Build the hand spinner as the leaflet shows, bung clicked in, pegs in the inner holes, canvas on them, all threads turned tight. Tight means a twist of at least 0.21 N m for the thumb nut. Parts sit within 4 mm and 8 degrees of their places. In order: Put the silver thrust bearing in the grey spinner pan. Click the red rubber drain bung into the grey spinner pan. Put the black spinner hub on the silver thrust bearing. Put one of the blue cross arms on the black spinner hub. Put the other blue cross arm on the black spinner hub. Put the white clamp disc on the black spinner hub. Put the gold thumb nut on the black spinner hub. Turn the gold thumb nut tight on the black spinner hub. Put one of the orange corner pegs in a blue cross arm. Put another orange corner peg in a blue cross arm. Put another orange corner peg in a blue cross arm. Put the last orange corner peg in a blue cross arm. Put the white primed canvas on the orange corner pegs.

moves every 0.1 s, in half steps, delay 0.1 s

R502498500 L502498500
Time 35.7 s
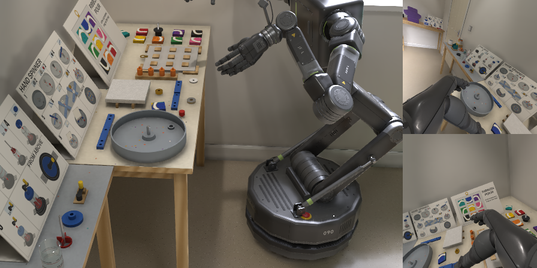C535 R503713776459556428412498548096t515488623i521606624m504606625r487607622l472604602e543721869 L523721672423555531536497593096t515512623i521394624m504394625r487393622l472396602e604738626

R502490500 L502490500e491510509
R504474500e498492494 L504474500e482520525
R504456500500500502500e501480492 L504456500500500502500e475522540
R504448500e503472490 L502448500e470516550
R502448502e505464492 L500450500e467514556
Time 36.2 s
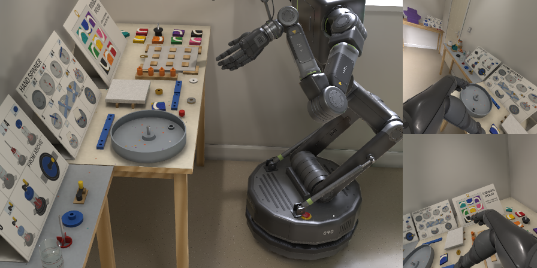C535 R503705776459555428412498548096t515488623i521606624m504606625r487607622l472604602e543717868 L524713672422554532536497593096t515512623i521394624m504394625r487393622l472396602e600742633

R500458500e504468494 L500458500e471516558
R496476498500500498500e506480496 L498476500e475526560
Re502494498 L498492500500500498500e478530550
R498500500 Le486520529
hold
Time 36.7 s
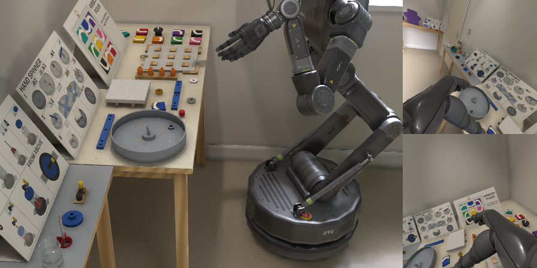C535 R502700776459556428412498548096t515488623i521606624m504606625r487607622l472604602e544713867 L523708672423555532536497593096t515512623i521394624m504394625r487393622l472396602e594747645

hold
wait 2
R502498498
R504502494498498498500
R505508484497494492500
R508512477493490487500
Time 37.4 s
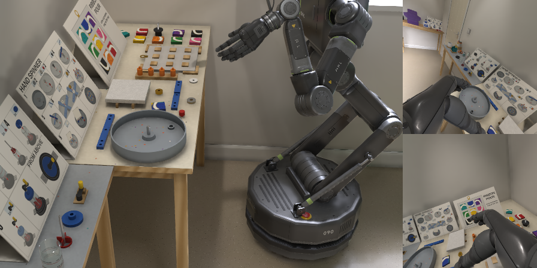C535 R503701776460556427412500547096t515488623i521606624m504606625r487607622l472604602e544714866 L523708672423555532536497593096t515512623i521394624m504394625r487393622l472396602e594747645

R511518469489488483500
R517522459486484477500e493508491
R522524454484482471500e491508489
R526524446481478466500e489514485
R533524440477476462500e489516483
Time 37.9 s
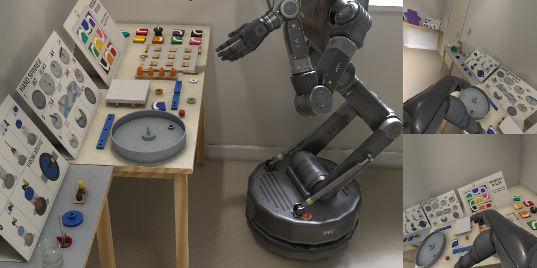C535 R507706766481553417409521535096t515488623i521606624m504606625r487607622l472604602e542716863 L523708672423555532536497593096t515512623i521394624m504394625r487393622l472396602e594747645

R537524437473476456500e489518483
R546516433470476449500e488518479
R550510432466476445500e488522477
R554500432463476439500e488526475
R553490434459478431500e488528473
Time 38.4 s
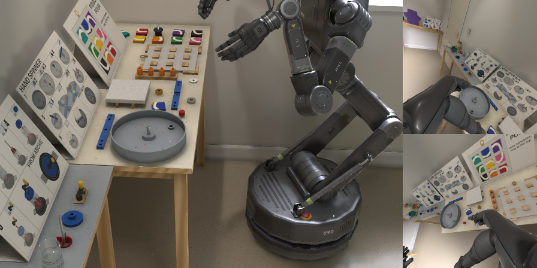C535 R517710751513534407419558510096t515488623i521606624m504606625r487607622l472604602e539720859 L523708672423555532536497593096t515512623i521394624m504394625r487393622l472396602e594747645

R551476436458478424500e488530471
R545464439456480420500e488532469
R534452447455484414500e491534467
R520442451453486406500e493538465
R501436460454490402500e495540463
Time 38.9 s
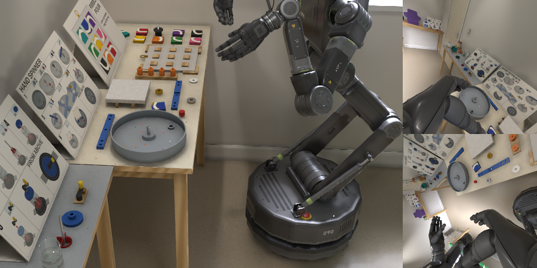C535 R530700734535476409481593468096t515488623i521606624m504606625r487607622l472604602e536729850 L523708672423555532536497593096t515512623i521394624m504394625r487393622l472396602e594747645

R481434466456492398500e495540461
R456440472459494390500e497542460
R434450477461496388500e499542458
R416466475463498385500e501540458
R406482470467502383500e500534456
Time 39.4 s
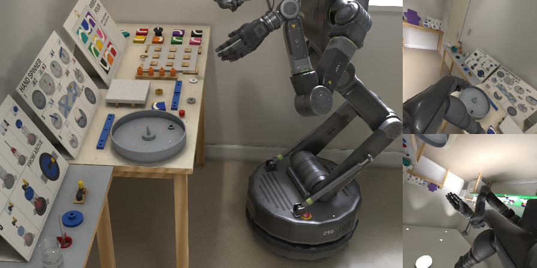C535 R519684727492431428557556440096t515488623i521606624m504606625r487607622l472604602e535739840 L523708672423555532536497593096t515512623i521394624m504394625r487393622l472396602e594747645

R407504460475506386500e496524455
R412532449483508386500e494518455
R417564437493510385500e492512455
R431596432505510388500e492508455
R449620434515510391500e489504457
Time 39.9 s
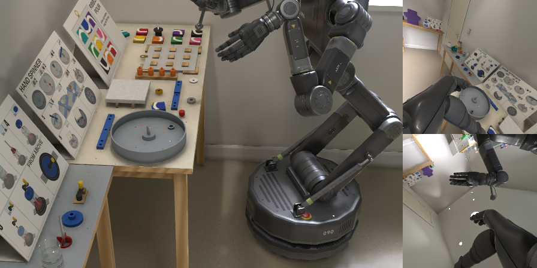C535 R494692715429462441569477432096t515488623i521606624m504606625r487607622l472604602e533743829 L523708672423555532536497593096t515512623i521394624m504394625r487393622l472396602e594747645

R464620445518512399500e491502459
R464600469514518407500
R462580493509524410500
R465574509505528410500e494502471 L502498502
R475570516503530412500e496500474
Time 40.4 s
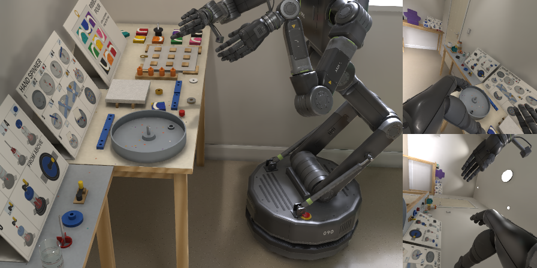C535 R482721706420535452523443421096t515488623i521606624m504606625r487607622l472604602e532744820 L523708672423555532536497593096t515512623i521394624m504394625r487393622l472396602e594747645

R487566517501532418500e498502472
R497564518502532424500e500504472
R509564519504530428500e500504472
R516558519503530432500e500504476
R522550520505528438500
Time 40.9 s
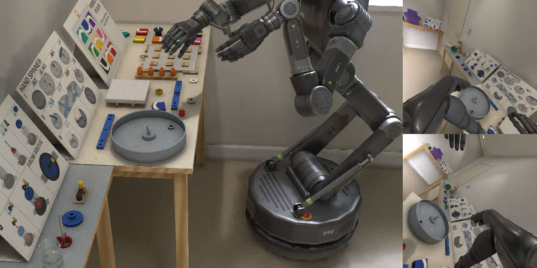C535 R481738711447579469468448421096t515488623i521606624m504606625r487607622l472604602e532745814 L523708671423555532536497593096t515512623i521394624m504394625r487393622l472396602e594747645

R526546520507528442500
R529538518506524448500
R529532518506524454500
R529528518507522460500
R527522516507518466500
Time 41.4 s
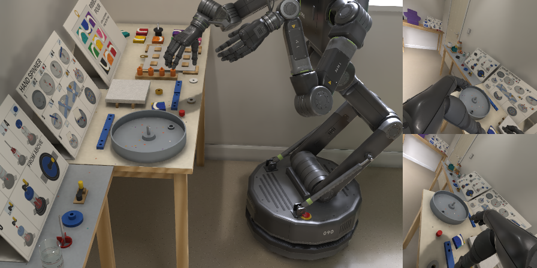C535 R490751716488597481430478432096t515488623i521606624m504606625r487607622l472604602e532746808 L523708671423555532536497593096t515512623i521394624m504394625r487393622l472396602e594747645

R525518514506514470500
R521512512506512476500
R517508511505510482500
R513504509503508488500
R509502507503504492500
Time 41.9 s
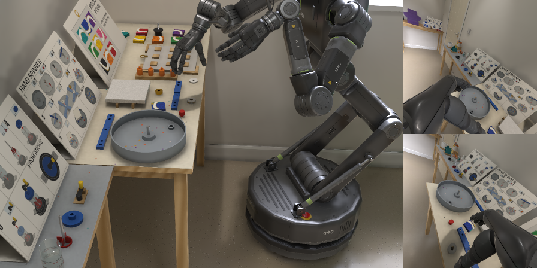C535 R495755718506599486420496440096t515488623i521606624m504606625r487607622l472604602e533746806 L523708671423555532536497593096t515512623i521394624m504394625r487393622l472396602e594747645

hold
hold
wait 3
R502496504
hold
R502496504
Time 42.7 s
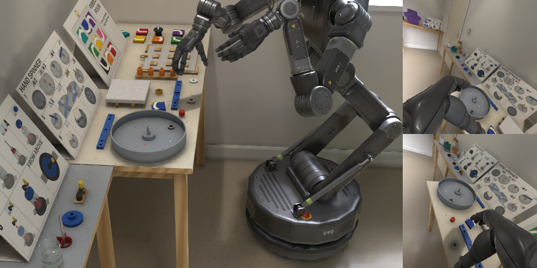C535 R496756719509599488419500441096t515488623i521606624m504606625r487607622l472604602e533746806 L523708671423555532536497593096t515512623i521394624m504394625r487393622l472396602e594747645

hold
hold
L502490502e498490494
L502480502e495476488
L502462502e486456479
L502448504e480440474
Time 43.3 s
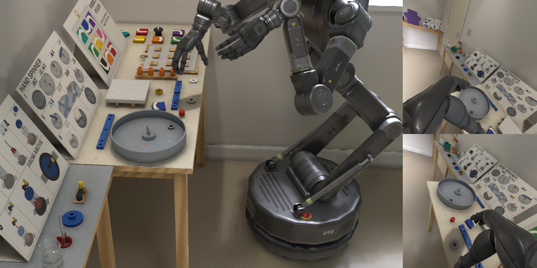C535 R496756719509599488419500441096t515488623i521606624m504606625r487607622l472604602e533746806 L523705671423555532536497593096t515512623i521394624m504394625r487393622l472396602e592743643

R502498502 L502440504e480432472
L502440502e484430475
L504456502e492448479
L502472502e499468486
Le502486494
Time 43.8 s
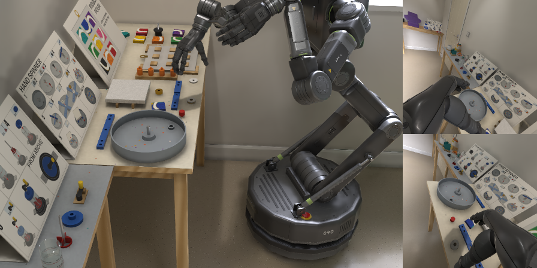C535 R496756719509599488419500441096t515488623i521606624m504606625r487607622l472604602e533746806 L523694671423555532536497593096t515512623i521394624m504394625r487393622l472396602e589729637

hold
hold
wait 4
L504494506
hold
hold
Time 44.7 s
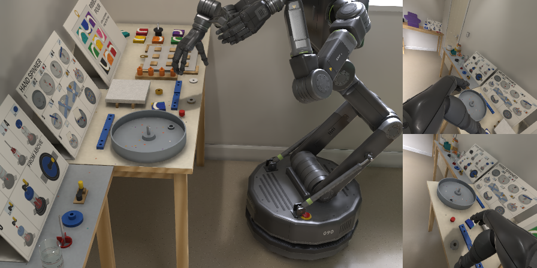C535 R496756719509599488419500441096t515488623i521606624m504606625r487607622l472604602e533746806 L523693672423555532536497593096t515512623i521394624m504394625r487393622l472396602e589728637

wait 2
Ri499500500m500495500r500499500
Ri497500500m500471496r500482501l500494503
Ri496500500m501447477r501452490l503467506
Ri496500500m502449460r502439461l507441489
Ri497500500m502472457r502459450l507445460
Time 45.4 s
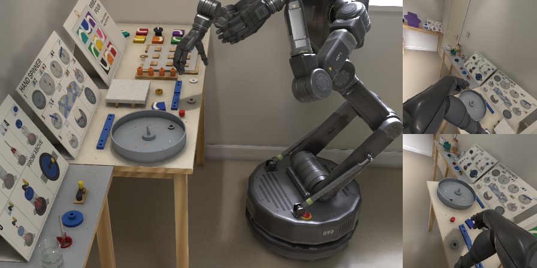C535 R496756719509599488419500441080t515488623i518605624m505561610r488568616l474580609e533746806 L523693672423555532536497593096t515512623i521394624m504394625r487393622l472396602e589728637

Rm501491473r501485460l502473456
Rm500499490l501496472
Rm500499497l501501492
Rr501500498l501500498
Rl501500498 Lt514491502i501494498m500497500
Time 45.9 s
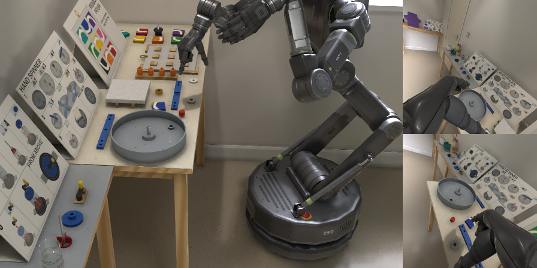C535 R496756719509599488419500441072t515488623i515604624m506544575r490540567l479538562e533746806 L523693672423555532536497593096t515512623i521394624m504394625r487393622l472396602e589728637

Lt545465498i502482491m500486497r499494498l499499499
Rl500500499 Lt558435481i504473484m500477494r498484493l497496498
Rl500501499 Lt539416461i504471478m500466485r496470483l493489492
Lt499421454i503482484m500473484l490481483
Lt479449470m501480485r497482485l492485485
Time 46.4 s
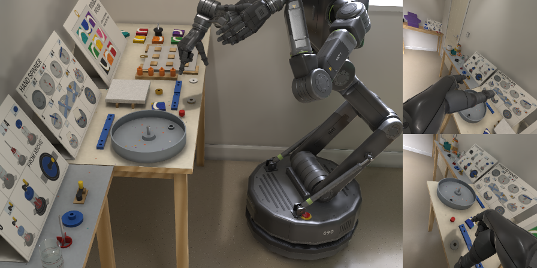C535 R496756719509599488419500441071t515488623i515604624m506543574r491540566l479539560e533746806 L523693672423555532536497593066t578448605i525367608m504367618r485374613l469392600e589728637

Lt482478487r499491491l495490489
Lt491497500i497508508m500502502r499495495l497495493
Lt496512509i491536524m499542522r500519514l499501501
Lt491526513i491568527m500589509r503566520l504537519
Lt481538508i496577513m502594470r507595488l513573506
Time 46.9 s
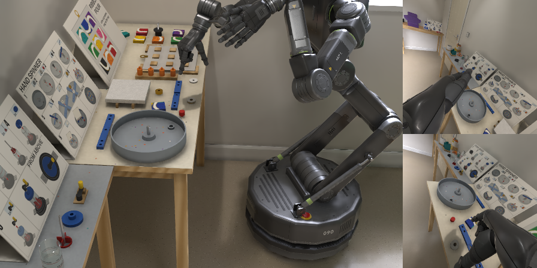C535 R496756719509599488419500441071t515488623i515604624m506543574r491540566l479539560e533746806 L523693672423555532536497593020t557402580i522372612m504362616r482361604l460378587e589728637

Lt469543496i499551501m502558450r507574452l516574471
Lt475532492m502518464r505533455l508541458
Lt487517495i499503499l505510472
Lt495505499i500503499m500500496r500501493l503501492
Rt500502501i500498501 L502498502t497502499i501504499r500499495l501500495
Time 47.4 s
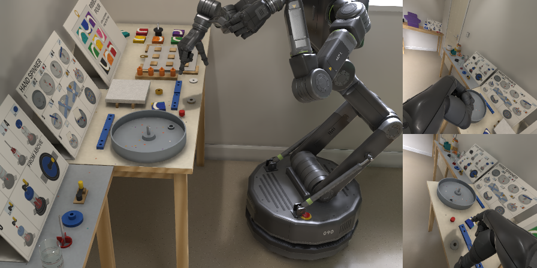C535 R496756719509599488419500441071t515488623i515604624m506543574r491540566l479539560e533746806 L523693672423555532536497593000t524454581i516447626m506456576r490460571l476462564e589728637

R502504502t500507501i500492501 L500500496500498500500i501504499m500500499l501499497e509498493
R502512502t500512501i500488501 L499502486500496500500t499501499i501504499e522494482
R502530502t500513501i500487496 L498508470500492500500e543488467
R502544502500502500500i500489490 L498516452500490500500e566482459
R502564502i500488483 L500524430500486500500i499500500e580492458
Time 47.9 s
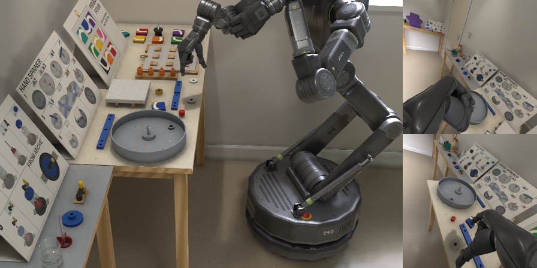C535 R496760719509599488419500441049t515502627i515588623m506543574r491540566l479539560e534749807 L523694667422555529532497595000t521455581i518453624m506456574r490459566l478461560e597726632

R502578502t500501497i501491487 L503532412498482500500
R502584502t500506493i500497493 L508538402498480500500
R502574502498500500500t500511484i500499498e521526516 L512542399498478500500
R502558502t500511484 L520544399498478500500
R502542502t500507495i500497499r499500499 L526546402498478500500
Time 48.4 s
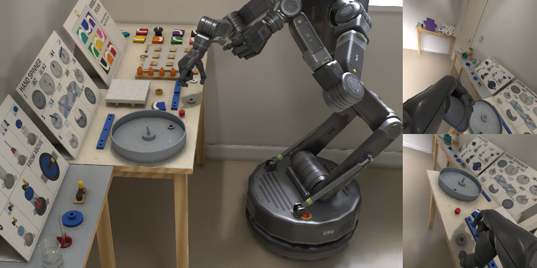C535 R496778719509599487419500442032t516513613i516577607m506543574r491540566l479539560e540756810 L524704644418556516517497598000t521455581i517452624m506456574r490459566l478461560e618728625

R502524502t500507504i501490497m500500497r500500498l500500498 L534546404500478500500
R502510502t500499499i500501500m500501500r500501500l500499500 L542548407500478500500e595494494
R500502502t500501496i500499500m500501500r500501500l500500499 L549550412500478498500
Rt500498495i499505502m500500502r500500501l500500501 L555550418498478498500
Rt500499497 L560550427498478500500
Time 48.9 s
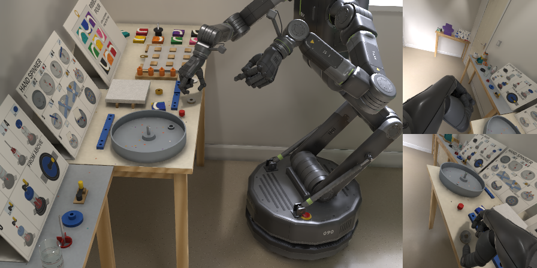C535 R497783719509599487419500442026t516518609i517574607m506544574r490540566l479539559e541757810 L532715622417556503501497600000t521455581i517452624m506456574r490459566l478461560e637727624

L566554429498478500500
L576556434498478498500
L581556438500478498500
L589556447500478498500
L594554453498476498500
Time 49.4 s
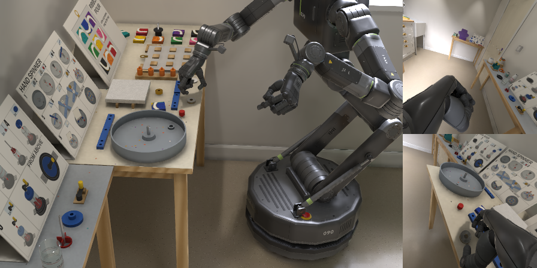C535 R496783719509599487419500442028t516517606i516576608m506544575r490540566l479539560e541757810 L551730602418556486482498598000t521456581i517452624m506456574r490459566l478461560e656742635

L597552464498476498500e559558567
L601554470500476498500e562552571
L600550478500478498500e560546575
L604550484500478498500e560542581
L595542492498480500500e554532577
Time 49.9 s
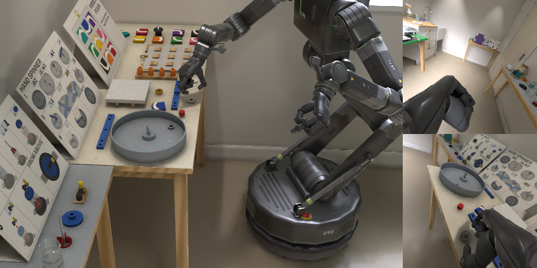C535 R497783719509599487419500442028t516517606i516576608m506544575r490540566l479539560e541757810 L576743593423557471463499593000t521456581i517452624m506456574r490459566l478461560e671755652

L584538499498482500500e548526572
L564528503500486500500e534518557
L546520504500490500500e523512544
L526514502500494498500
L512508503
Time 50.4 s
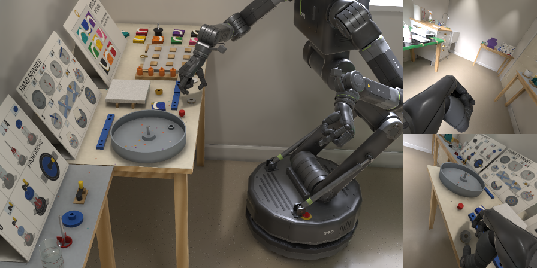C535 R497783719509599487419500442028t516517606i516576608m506544575r490540566l479539560e541757810 L593750592428557461452499588000t521456581i517452624m506456574r490459566l478461560e679759666

L502502502500498500500
hold
hold
hold
hold
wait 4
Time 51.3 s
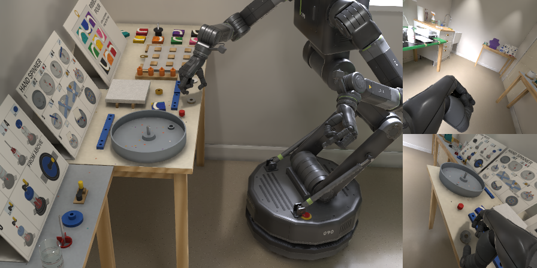C535 R497783719509599487419500442028t516517606i516576608m506544575r490540566l479539560e541757810 L594751592428557460451499587000t521456581i517452624m506456574r490459566l478461560e679759666

R498500502 L498498502
L496498500
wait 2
L500498502
hold
R498502502
R492508499
R488520497
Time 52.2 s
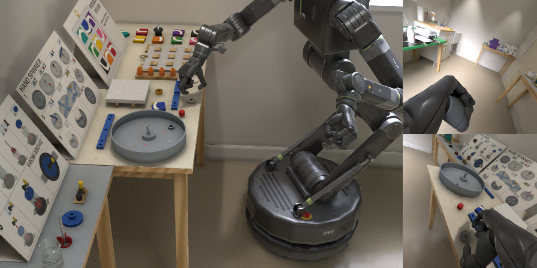C535 R496783719509599487419500442028t516517606i516576608m506544575r490540566l479539560e541757810 L594751592428557460451500587000t521456581i517452624m506456574r490459566l478461560e679759666

R488536495
R493542493
R496536496
R498524498
hold
